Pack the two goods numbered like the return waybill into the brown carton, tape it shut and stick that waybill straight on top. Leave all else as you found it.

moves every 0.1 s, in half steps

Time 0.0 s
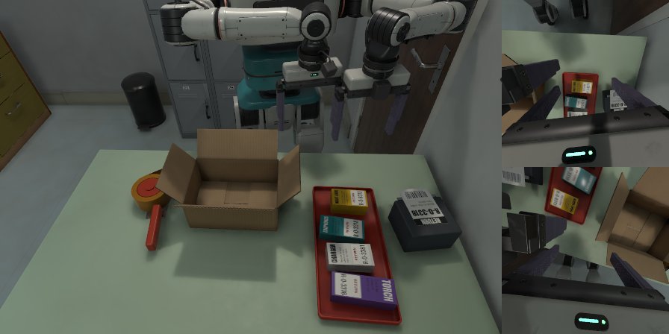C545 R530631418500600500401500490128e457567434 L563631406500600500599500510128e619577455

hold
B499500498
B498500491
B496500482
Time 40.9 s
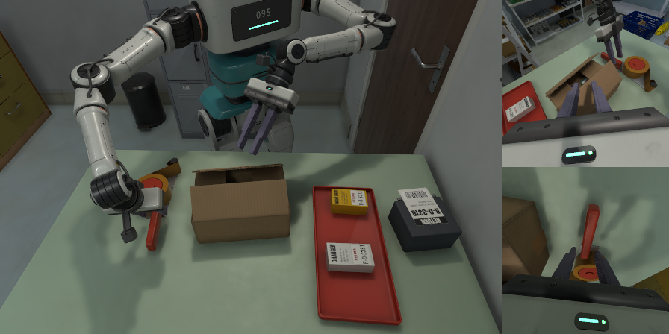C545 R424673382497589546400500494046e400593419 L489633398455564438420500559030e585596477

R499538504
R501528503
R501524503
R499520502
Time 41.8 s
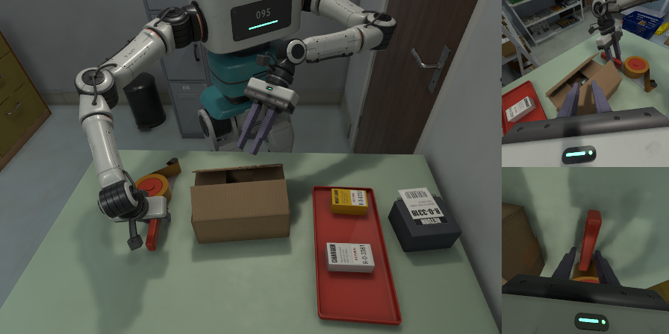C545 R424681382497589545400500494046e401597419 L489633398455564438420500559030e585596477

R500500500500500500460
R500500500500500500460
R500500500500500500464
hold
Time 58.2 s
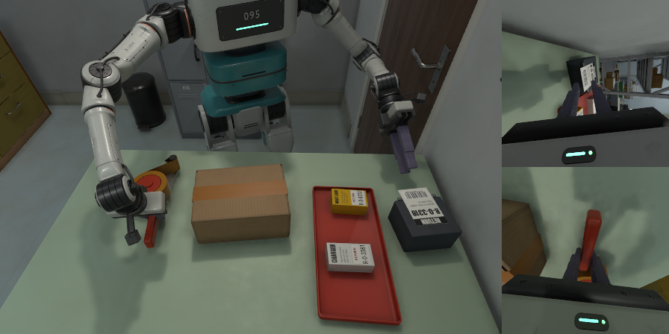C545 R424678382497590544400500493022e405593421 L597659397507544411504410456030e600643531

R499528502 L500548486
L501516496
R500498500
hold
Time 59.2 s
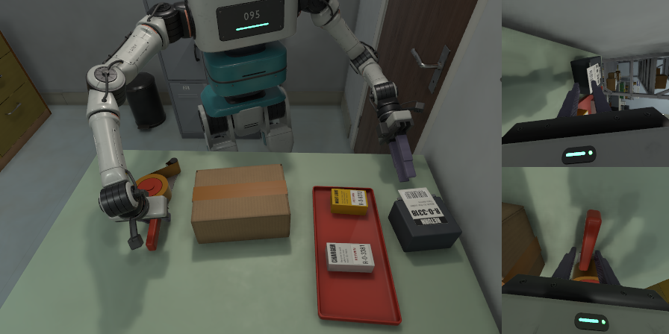C545 R424680382497589545400500493046e407596420 L598663394508544410503410456030e597645528

L502510458
L503506463
L503502468
L502498470500500500470
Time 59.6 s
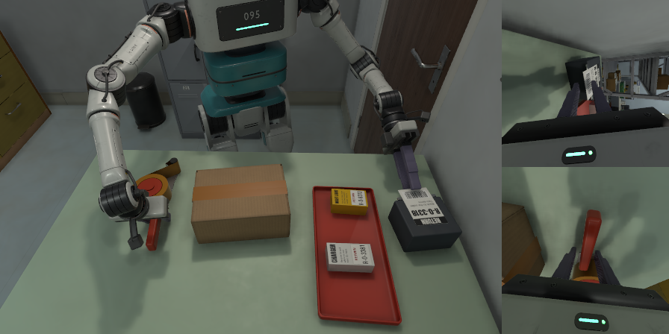C545 R424680382497589545400500493046e407596420 L598665386507544410503410456030e596646520

L501490481e503494482
L501484496e507492493
L502488501e504496501
Le502500501
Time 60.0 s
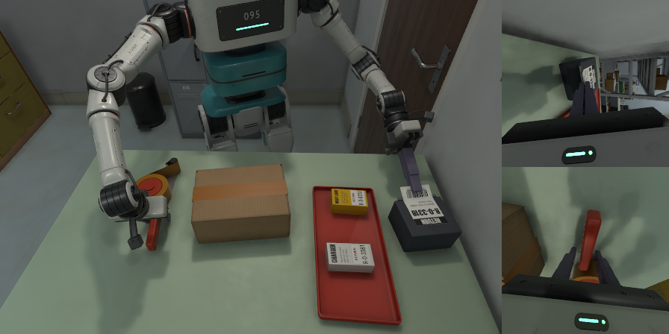C545 R424680382497589545400500493046e407596420 L598662383507543410503410457000e597645517

hold
hold
hold
R499478497 L500486507
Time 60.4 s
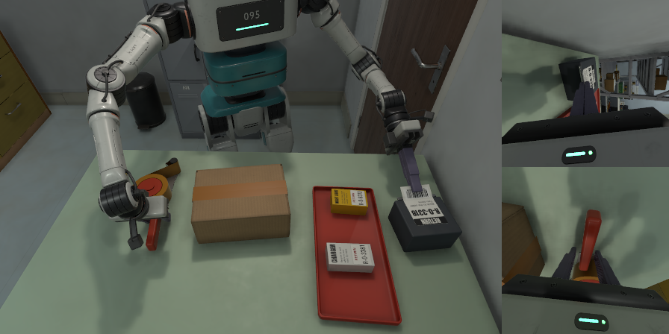C545 R424680382497589545400500493046e407596420 L598662383507543410503410457000e597645518

R502456494 L498462513
R502444494 L496422519
R501444496498500499500 L496400519e529468496
R502448494498500499500 L485390514500506500500e535458488
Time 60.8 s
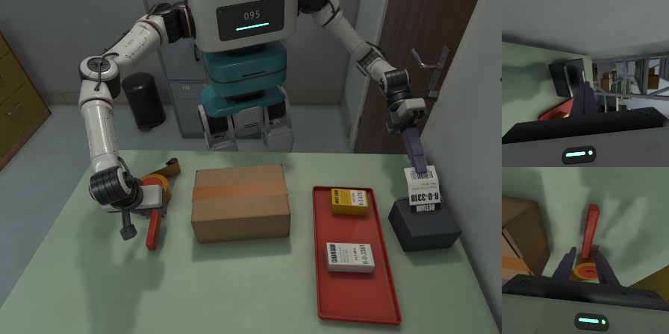C545 R424668381497590544400500493046e405590420 L598644386506544410503410456000e600641518

R503450495496500499460 L465396512500514500500e533458484
R508446498486500500460 L424430504500532500500
R514444500477502498460 L385466493500548500500
R518442503472502498461 L369490489500556500500
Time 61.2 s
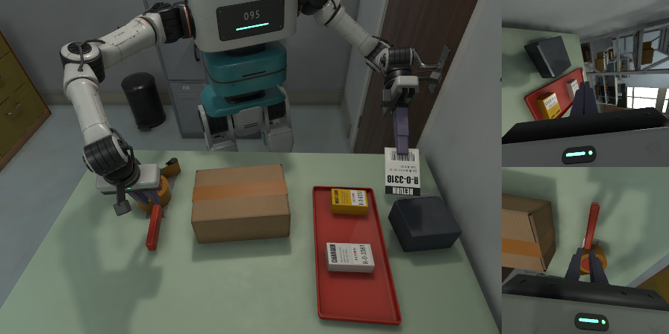C545 R427656380498595532400500494007e397583424 L579631387482544412491410457000e606634513

R522442503468500497500e438458540 L363500490499558502500
R525442505463500497500e442460542 L362502492499560502500
R526444508462500495500e442476545 L364502493500560500500
R531448507463500497500e454486539 L365502494500558500500
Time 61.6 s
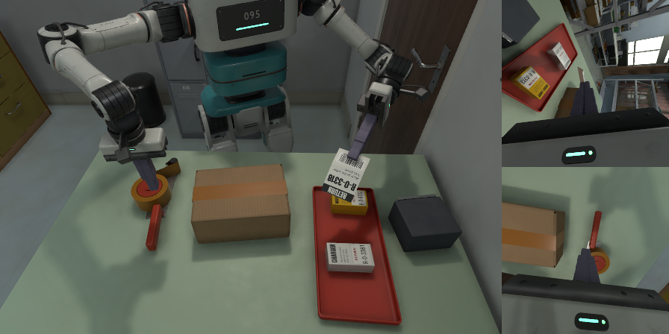C545 R432644381500600504400500494000e383575434 L549632385446544428473410465000e603632503

R537454506465500498500e467488530 L366504497500558500500
R546462508470500498500e483490517 L369504499500558500500
R553472508477500498500e501488503 L369502499500558500500
R560484505484500499500e518486488 L372502499500558500500
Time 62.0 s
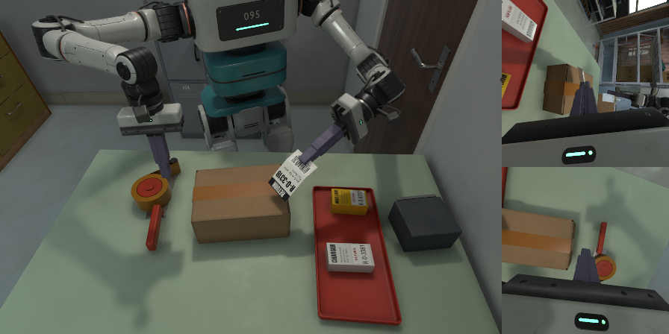C545 R443636383500598482400499495000e380572437 L520633385420544459461410480000e591630484

R563496504491500499500e529486479 L376502499500558500500
R563504504497500498500 L384504500500554500500
R558510504498500499500 L392504501500548500500
R541508504 L426502502500534500500
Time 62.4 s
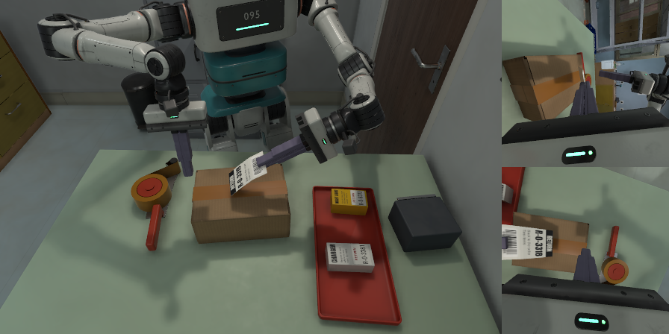C545 R456637384501598479400500495000e387570432 L495633386410543493457410496000e571619465

R518504503 L470502501
R504500501 L498502499
hold
hold
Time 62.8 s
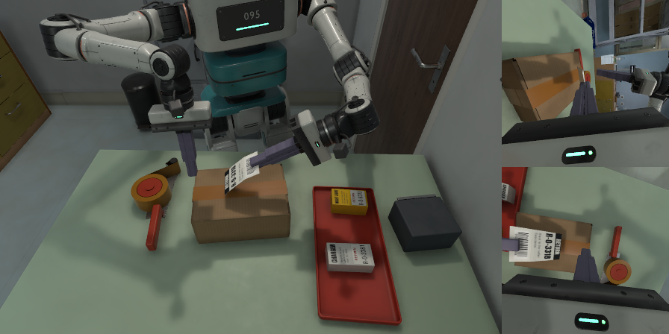C545 R457637384501598479400500495000e389570431 L493633386410544495457410498000e567616462

hold
R516508501 L496528499500500507500
R533516501 L491554499498500513500
R540520501 L494562498500500514500
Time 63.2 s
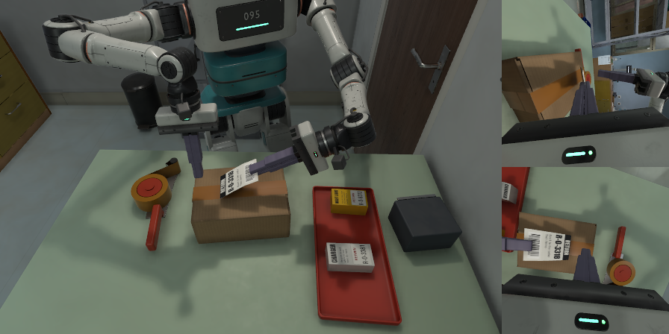C545 R461639384501598479400500495000e391570429 L492641385408538495462407498000e565620463

R541520504 L498552499499500512500
R541518504 L500542500
R540518501 L504538501
R540518501 L507534500
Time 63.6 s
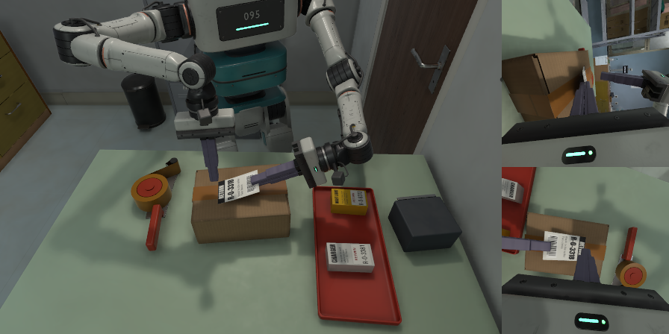C545 R470644384501598479400500495000e399570425 L493650385406534495466406498000e562623464

R537522503 L507532500
R522544503e522510489 L504520501
R507564500e510518492
R500562500
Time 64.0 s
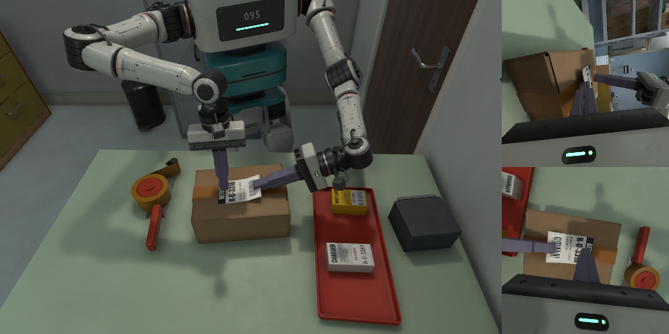C545 R474654385501598479400500495000e404573422 L494653385406534495466406498000e562623464

R500548500 L500498500500500500514
R500528500 L500494500
L500496500
hold
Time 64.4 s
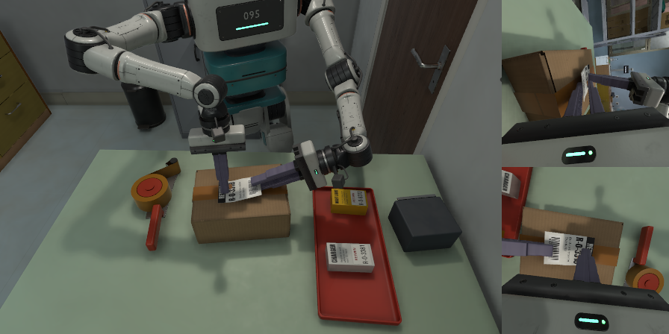C545 R474656385501598478400500495000e404574422 L493652386406534495466406499014e562623464

R500524500 L507500497
R500506500 L533498498
R504488501 L562496499
R533484501 L574492502
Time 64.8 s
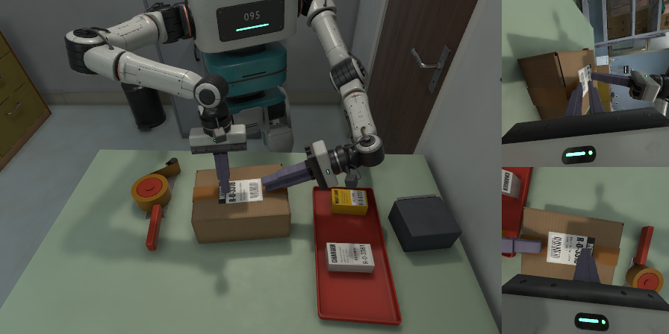C545 R476654384501598479400500495000e404574422 L502652386406534495466406498014e565623464

R560490505 L570486507
R545518505 L571472506
R517536500 L573452504500500500536
R501528498 L575430504
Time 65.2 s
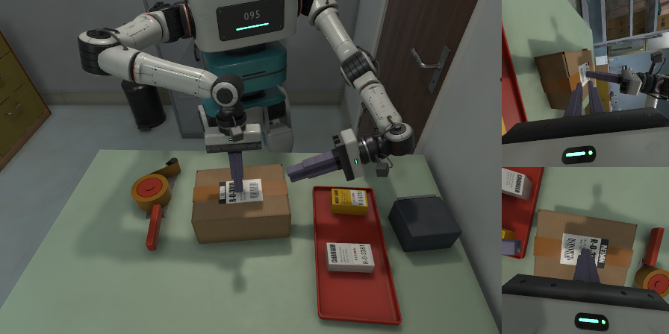C545 R484656385501598478400500495000e412575419 L518643387406534494466406499014e573619465

R498524499 L577422502
R497506501 L552450499
R503490499
R535486502 L498500499
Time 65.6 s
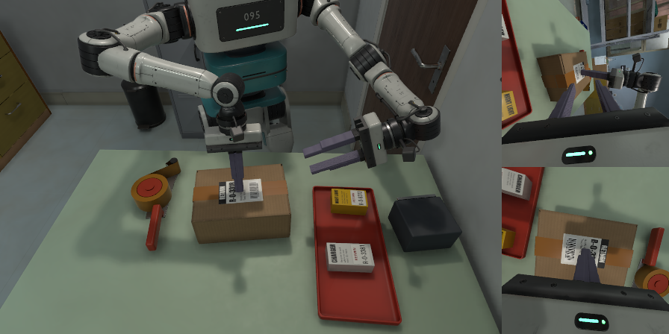C545 R485655385501598479400500495000e412574419 L527635387406534495466406498050e579613465

R564492503e558492489
R551518504e547502491
R516534501
R497526501
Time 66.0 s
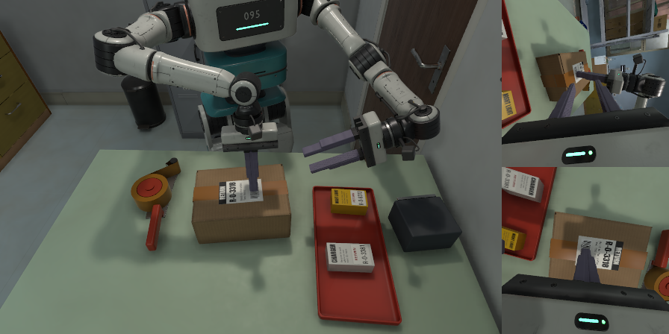C545 R493656386501598478400500495000e421574418 L526634388406534495466406499050e578613465

R497520501
R494482501
R486438500502500501540
R463408497500500500540
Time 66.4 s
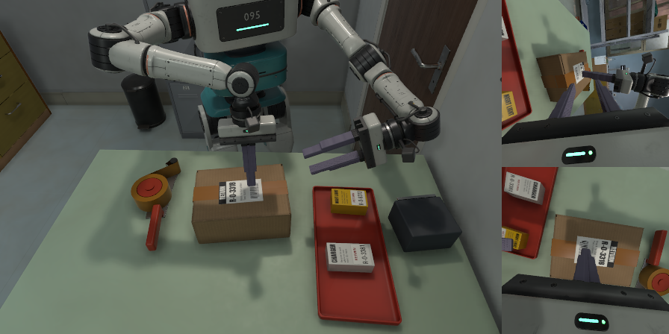C545 R491647385501598479400500495000e420572418 L527634387406534495466406498050e578613465

R439412497500500500540
R426424495500500500540
R426434495500500500530
R452460499
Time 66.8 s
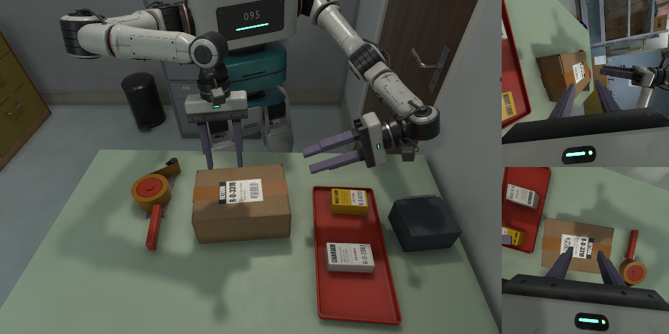C545 R476631385502598479400501495060e405566424 L526634387406534495466406498050e578613465

hold
hold
hold
hold
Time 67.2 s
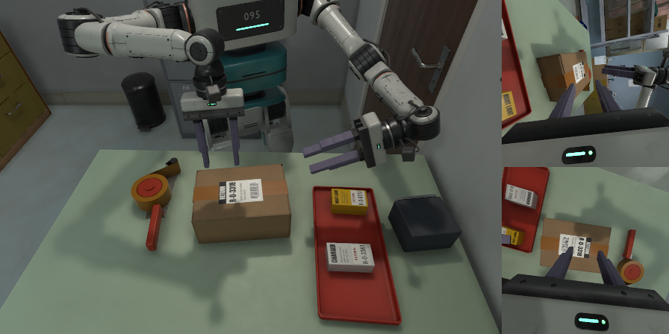C545 R475631385501598479400500495060e404565424 L526634387406534495466406498050e578613465

hold
R500500500
hold
hold
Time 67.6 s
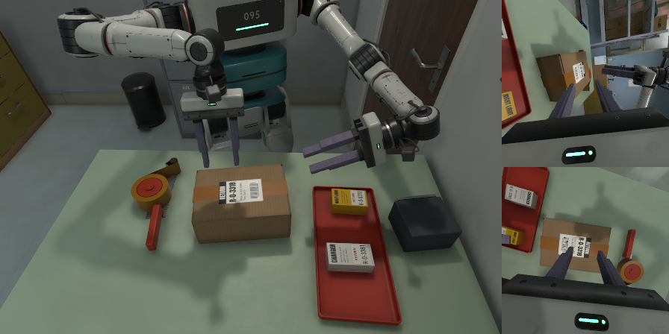C545 R475631385501598479400500495060e404565424 L526634387406534495466406498050e578613465

hold
hold
hold
hold
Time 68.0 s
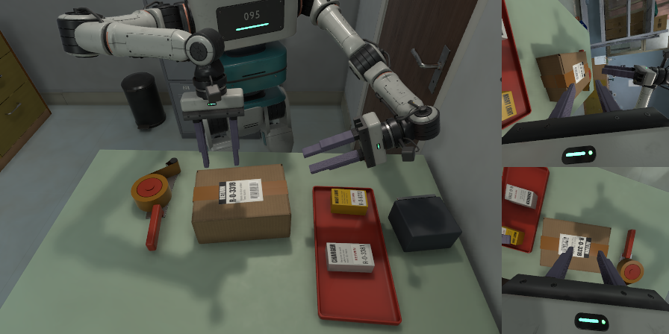C545 R475631385501598479400500495060e404565424 L526634387406534495466406498050e578613465

done
